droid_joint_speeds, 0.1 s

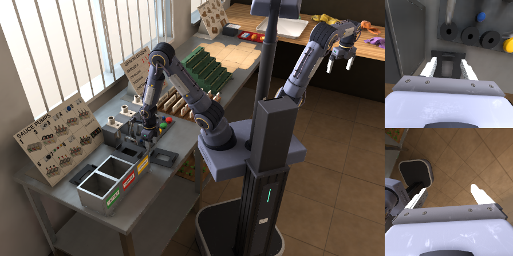R joints 42 -6 -20 87 -11 80 -62, 182 -567 377, 0 0 -100, 0 -100 0, 110. L joints 36 23 -24 125 -8 17 2, 225 450 75, 0 0 -100, 78 -63 0, 60. Torso joints 579. Base. Camera -1102 655 1232, 75 -24 -62, -30 -95 0

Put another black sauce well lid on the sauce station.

[0.00, 0.00, 0.00, 0.00, 0.00, 0.00, 0.00, 0.00, 0.06, 0.02, 0.03, -0.01, 0.02, -0.02, -0.05, 0.46, 0.000, 0.000, 0.000, 0.00]
